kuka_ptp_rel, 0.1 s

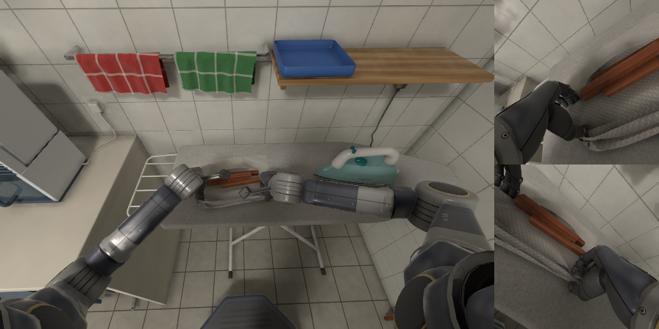R joints 42 64 -107 106 -155 69 -106, 469 -95 894, -1 0 -100, 100 9 -1, 22, tips 15 29 123, 21 60 125, 4 72 125, -13 62 121, -28 64 109. L joints 42 37 -80 100 8 -83 54, 502 133 895, -2 0 -100, -98 -18 2, 56, tips 15 -13 125, 21 -83 126, 4 -83 125, -13 -83 122, -27 -85 109. Torso joints 637. Base. Camera 109 -5 1494, 64 -4 -77, -7 -100 0

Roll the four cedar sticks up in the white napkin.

R: GRIP(21.8)
L: PTP_REL {A1 0.20, A2 -0.17, A3 -0.18, A4 0.25, A5 -0.15, A6 -0.10, A7 0.01}
L: GRIP(55.2)
